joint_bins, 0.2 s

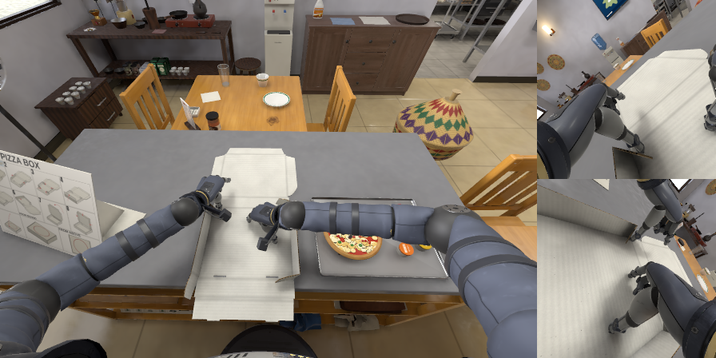R joints 57 23 -97 95 33 -42 40, 459 40 13, 1 1 -100, 62 78 1, 70, tips 15 -12 122, 15 102 125, 6 43 74, -10 40 66, -21 39 60. L joints 22 42 -50 101 -1 -38 55, 572 177 55, 37 -9 -93, -90 21 -38, 68, tips 16 11 123, 15 -101 125, 6 -44 74, -10 -40 66, -22 -39 59. Torso joints 833. Base. Camera 125 3 679, 64 2 -77, 4 -100 0

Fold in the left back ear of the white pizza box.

128 128 128 128 128 128 128 148 128 127 127 128 128 128 128 128 128 128 128 128 128 128 128 120 137 132 135 127 131 131 185 128 129 128 128 128 128 128 128 128 128 128 128 128 128 128 128 128 128 128
